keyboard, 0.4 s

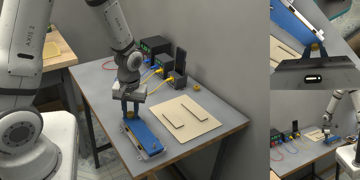R -25 543 614, 0 100 0, -97 0 23, 29. Camera 598, -1 58 81, 100 2 0

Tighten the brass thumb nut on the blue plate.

> e48 x9
